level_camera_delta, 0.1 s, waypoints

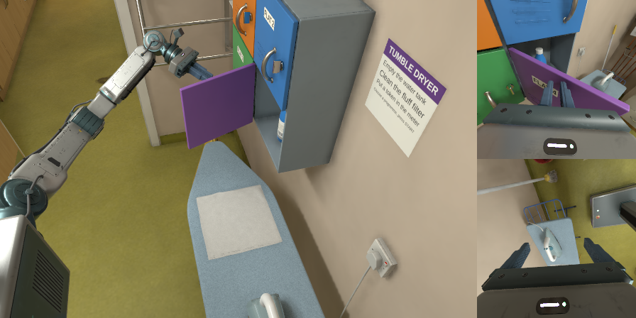R -1 766 -51, 20 95 24, -97 22 -6, 110. L -99 661 981, 84 38 -39, -42 0 -91, 13. Camera 2043, 1 74 68, 100 -1 0

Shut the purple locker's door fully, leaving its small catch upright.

R501500500500500500500 L560500430501498501501
